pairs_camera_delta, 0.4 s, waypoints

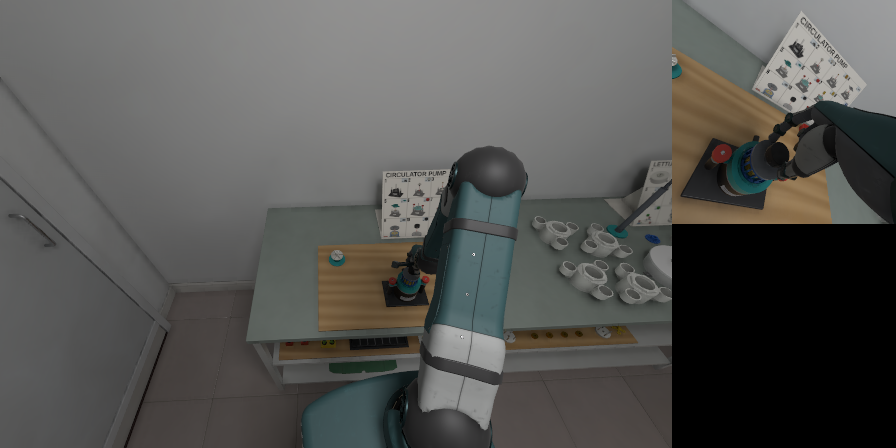R 262 152 960, 0 68 73, 26 -70 66, 9, tips -3 30 125, 33 63 125, 6 44 70. Camera 1739, 0 -68 -73

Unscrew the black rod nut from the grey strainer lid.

position x=-1 y=+0 z=+0 rotation rx=+0.0 ry=-0.2 rz=+0.0 grip=+7 thumb thumb_x=+19 thumb_y=-2 thumb_z=-1 index index_x=-17 index_y=+2 index_z=-1 middle middle_x=+0 middle_y=+0 middle_z=-1
